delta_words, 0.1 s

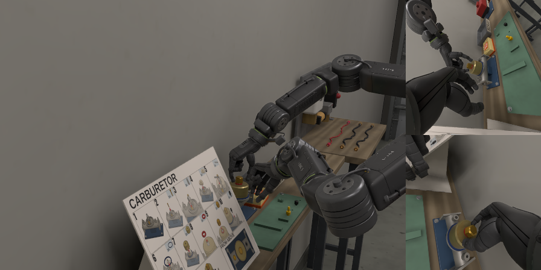R 140 547 1499, 3 100 1, -97 3 -25, 19, tips 12 18 105, 13 62 105, 5 37 61, -8 34 55, -18 33 49. L 173 533 1341, -45 89 7, 13 14 -98, 26, tips 12 -20 104, 20 -59 105, 5 -59 105, -8 -34 55, -18 -33 50. Base. Camera 661, 1 27 96, 100 -5 0

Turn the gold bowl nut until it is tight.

R left 4 up 2 away 1 tipnear 1 ccw 26 tipleft 1 open 1t500500500i500500500m501500501r500500500l500500501 L right 0 close 1t500500500i500500500m500500500r500500500l500500499 B500500500
